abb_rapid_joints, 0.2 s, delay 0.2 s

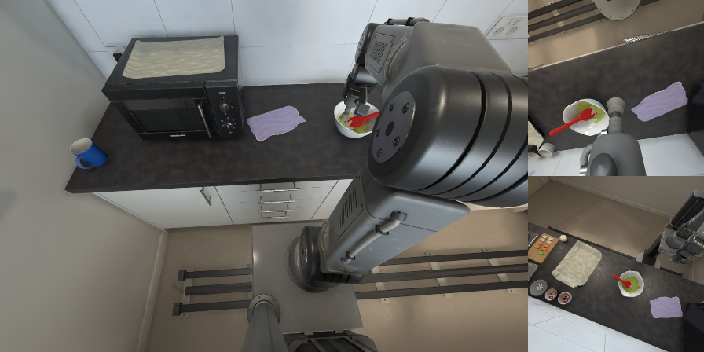R joints 6 2 -11 108 0 70 -17, 429 -113 268, 0 0 -100, 0 100 0, 40. Torso joints 540. Base. Camera 7 150 669, 50 -3 -87, -5 -100 0
MoveAbsJ [6.1,1.6,-11.3,108.2,0.3,70.2,-17.4], vmax, fine, tool0;
g_MoveTo 40.0;
Set_torso [540.4];
Set_base [0.0,0.0,0.0];

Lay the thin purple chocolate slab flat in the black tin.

MoveAbsJ [6.1,1.6,-11.3,108.2,0.4,70.2,-17.5], vmax, fine, tool0;
Set_base [0.1,28.2,0.0];
